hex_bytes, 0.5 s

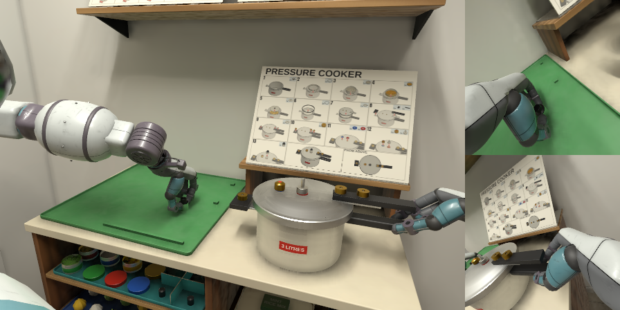R 364 348 589, -77 57 27, 33 -1 95, 12, tips 26 35 154, 23 79 154, 9 55 78. L -140 444 831, -1 100 0, -41 0 -91, 10, tips 25 -35 132, 26 -78 134, 9 -54 89. Base. Camera 455, 0 32 95, 100 -1 0

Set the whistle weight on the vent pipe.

800800800800800800FFF8008008008008008008008008009678164C8800800800FFF7F57E27F980381C8018017FA79D800800800
